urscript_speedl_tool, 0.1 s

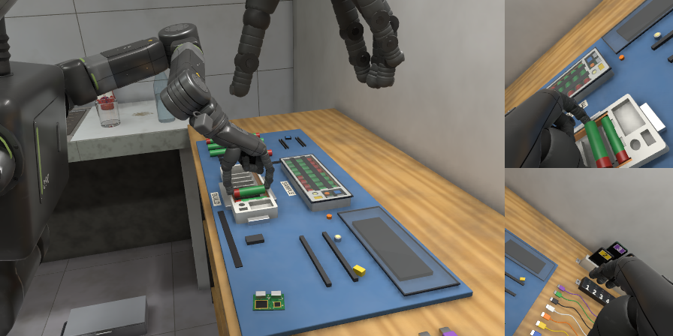R 44 69 342, 0 100 0, 98 0 21, 96, tips 15 -12 123, 21 106 124, 4 106 125, -13 107 122, -28 104 102. L -25 358 707, 0 100 0, -98 0 -21, 42, tips 15 -7 125, 15 -82 126, 6 -45 63, -10 -42 56, -22 -42 51. Base. Camera 407, -2 41 91, 100 5 0

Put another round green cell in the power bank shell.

speedl(in_tool([0.000, 0.000, 0.000, 0.00, 0.00, 0.00]), a=5) # right
rq_move(0) # right
set_thumb([0.000, 0.000, 0.000]) # right
set_index([0.000, 0.000, 0.000]) # right
set_middle([0.000, 0.000, 0.000]) # right
set_ring([0.000, 0.000, 0.000]) # right
set_little([0.000, 0.000, 0.000]) # right
speedl(in_tool([-0.013, -0.004, -0.001, 0.00, 0.00, 0.00]), a=5) # left
rq_move(138) # left
set_thumb([-0.001, 0.013, 0.000]) # left
set_index([0.000, 0.000, 0.000]) # left
set_middle([0.000, 0.000, 0.000]) # left
set_ring([0.000, 0.000, 0.000]) # left
set_little([0.000, 0.000, 0.000]) # left
set_base([0.000, 0.000, 0.00])
